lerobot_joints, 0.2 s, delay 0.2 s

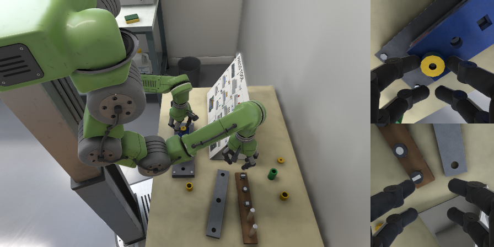R joints 4 -28 58 83 120 148 -17, 409 -220 151, 0 0 -100, -69 73 0, 35, tips 18 -26 146, 18 25 146, -18 25 146, -18 -26 147. L joints -36 -50 62 85 135 125 -158, 275 68 78, -4 6 -100, -87 -50 0, 27, tips 18 22 147, 18 -21 147, -18 -10 143, -18 11 143. Torso joints 830. Base. Camera 113 -603 927, 17 62 -77, 94 -32 -5
{"right_j1.pos": 3.9, "right_j2.pos": -28.4, "right_j3.pos": 57.6, "right_j4.pos": 83.2, "right_j5.pos": 119.9, "right_j6.pos": 147.9, "right_j7.pos": -17.5, "right_grip.pos": 28, "right_thumb_x.pos": 18.2, "right_thumb_y.pos": -25.5, "right_thumb_z.pos": 146.2, "right_index_x.pos": 18.4, "right_index_y.pos": 25.2, "right_index_z.pos": 146.4, "right_middle_x.pos": -18.4, "right_middle_y.pos": 25.0, "right_middle_z.pos": 146.3, "right_ring_x.pos": -18.4, "right_ring_y.pos": -25.5, "right_ring_z.pos": 146.8, "left_j1.pos": -35.5, "left_j2.pos": -49.6, "left_j3.pos": 61.5, "left_j4.pos": 84.6, "left_j5.pos": 134.7, "left_j6.pos": 124.6, "left_j7.pos": -158.4, "left_grip.pos": 21, "left_thumb_x.pos": 18.4, "left_thumb_y.pos": 22.0, "left_thumb_z.pos": 147.0, "left_index_x.pos": 18.4, "left_index_y.pos": -20.6, "left_index_z.pos": 146.6, "left_middle_x.pos": -18.4, "left_middle_y.pos": -10.4, "left_middle_z.pos": 143.4, "left_ring_x.pos": -18.4, "left_ring_y.pos": 11.2, "left_ring_z.pos": 143.3, "t1.pos": 830.4, "forward.pos": 0.0, "left.pos": 0.0, "turn_left.pos": 0.0}

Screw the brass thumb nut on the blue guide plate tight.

{"right_j1.pos": 3.9, "right_j2.pos": -28.4, "right_j3.pos": 57.6, "right_j4.pos": 83.2, "right_j5.pos": 119.9, "right_j6.pos": 147.9, "right_j7.pos": -17.5, "right_grip.pos": 27, "right_thumb_x.pos": 18.2, "right_thumb_y.pos": -25.6, "right_thumb_z.pos": 146.1, "right_index_x.pos": 18.4, "right_index_y.pos": 25.3, "right_index_z.pos": 146.3, "right_middle_x.pos": -18.4, "right_middle_y.pos": 25.1, "right_middle_z.pos": 146.3, "right_ring_x.pos": -18.4, "right_ring_y.pos": -25.0, "right_ring_z.pos": 146.0, "left_j1.pos": -35.4, "left_j2.pos": -45.0, "left_j3.pos": 53.6, "left_j4.pos": 90.3, "left_j5.pos": 135.6, "left_j6.pos": 128.7, "left_j7.pos": -110.6, "left_grip.pos": 25, "left_thumb_x.pos": 18.4, "left_thumb_y.pos": 24.0, "left_thumb_z.pos": 147.0, "left_index_x.pos": 18.4, "left_index_y.pos": -24.3, "left_index_z.pos": 146.2, "left_middle_x.pos": -18.4, "left_middle_y.pos": -23.4, "left_middle_z.pos": 146.0, "left_ring_x.pos": -18.4, "left_ring_y.pos": 23.2, "left_ring_z.pos": 146.0, "t1.pos": 830.4, "forward.pos": -0.1, "left.pos": 0.0, "turn_left.pos": 0.0}
